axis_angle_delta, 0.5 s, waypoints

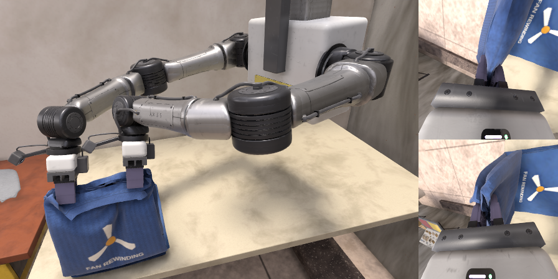R 734 -10 293, 25 28 -93, -20 -92 -33, 11. L 586 31 292, 25 29 -92, -20 -92 -34, 9. Base. Camera 689 577 688, -44 -75 -49, -84 54 -6

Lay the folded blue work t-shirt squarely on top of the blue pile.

right position: -3.5 -14.1 -13.7; rotation: -0.95 0.28 -0.14 16.5; gripper: 0.6
left position: -3.5 -14.0 -13.7; rotation: -0.95 0.27 -0.15 16.1; gripper: 0.6
base: 0.0 0.0 0.0
